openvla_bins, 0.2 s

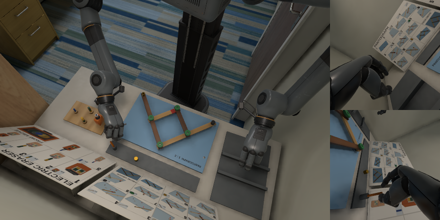R -207 105 809, -27 83 48, 62 53 -58, 8, tips 17 29 124, 25 63 124, 6 44 75, -13 40 67. L 288 179 726, 1 83 56, 50 -49 71, 29, tips 17 -24 123, 26 -70 124, 6 -70 124, -13 -40 66. Base. Camera 1696, 3 -47 -88

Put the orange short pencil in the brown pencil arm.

127 132 130 128 128 128 27 128 128 128 128 128 128 128 128 128 128 128 128 128 128 128 128 128 128 78 128 128 128 128 128 128 128 128 128 128 128 128 128 128 128
